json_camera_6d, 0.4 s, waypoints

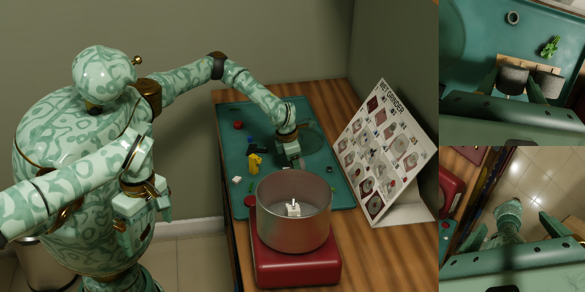R -150 182 1097, 7 82 56, -60 49 -64, 110. L 250 67 1705, 29 78 56, 9 56 -82, 57. Base. Camera 1091, -6 -82 -57
{"right": {"position": [-0.150, 0.182, 1.097], "rotation": [0.797, 0.295, -0.526, -0.600, 0.485, -0.636], "gripper": 0.110}, "left": {"position": [0.250, 0.067, 1.705], "rotation": [0.954, -0.287, -0.089, 0.091, 0.558, -0.825], "gripper": 0.057}, "base": [0.000, 0.000, 0.000]}

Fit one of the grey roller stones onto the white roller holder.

{"right": {"position": [-0.150, 0.182, 1.097], "rotation": [0.797, 0.295, -0.526, -0.600, 0.486, -0.636], "gripper": 0.110}, "left": {"position": [0.244, 0.009, 1.618], "rotation": [0.956, -0.203, -0.210, -0.061, 0.565, -0.823], "gripper": 0.048}, "base": [0.000, 0.000, 0.000]}
